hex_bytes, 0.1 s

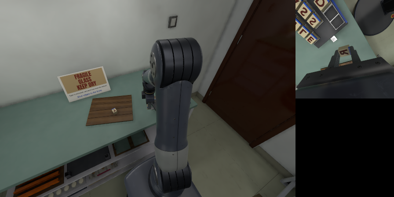R 9 577 485, -1 100 0, 9 0 -100, 34. Base. Head -26 47. Camera 1522, 0 73 69, 100 0 0

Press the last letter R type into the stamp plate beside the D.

94F7FE81C7F68026E7C7E800800800800800
